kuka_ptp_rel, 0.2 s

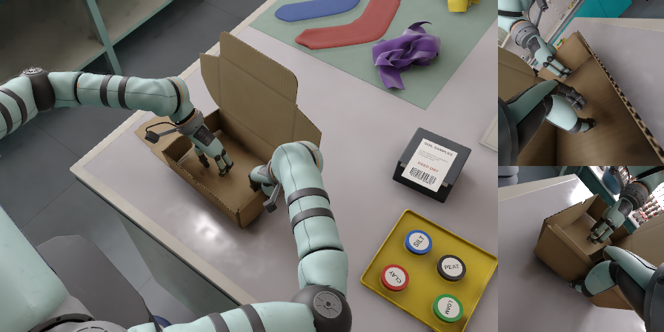R joints 70 44 -65 85 115 -73 -20, 508 -84 29, -1 -13 -99, 3 99 -13, 11, tips 13 28 103, 17 51 104, 5 52 104. L joints 57 44 -54 96 98 -67 -5, 489 65 18, 0 -1 -100, -24 97 -1, 28, tips 13 -19 105, 18 -61 106, 3 -59 105. Torso joints 250. Base. Camera 140 -480 924, 37 44 -82, 71 -70 -6

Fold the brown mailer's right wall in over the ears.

R: PTP_REL {A1 -0.33, A2 -0.36, A3 -0.08, A4 -0.37, A5 -0.41, A6 0.29, A7 -0.31}
R: GRIP(0.0)
L: GRIP(24.1)
L: SET_index({index_x 0.2, index_y 1.2, index_z 0.0})
